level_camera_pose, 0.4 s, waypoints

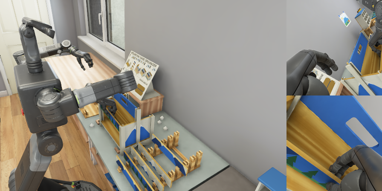R -184 735 1055, 10 99 -9, 86 -4 50, 4, tips 14 36 124, 24 55 125, 6 56 124, -9 40 59, -20 38 54. L -382 537 1347, 44 87 -23, -76 50 41, 60, tips 15 -9 124, 24 -84 125, 6 -84 125, -10 -40 66, -21 -39 60. Base. Camera 1719, 2 49 87, 100 -4 0
R454684514510599491586496550004t500500500i500500500m500500500r500500500l500500500 L405634587544587477424550541060t500500500i500500500m500500500r500500500l500500500 B500500500

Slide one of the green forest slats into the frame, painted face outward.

R453703514510599492586496551000t503516494i498490496m499494497l500500499 L404634586544587477424550541059t500499500l500501499
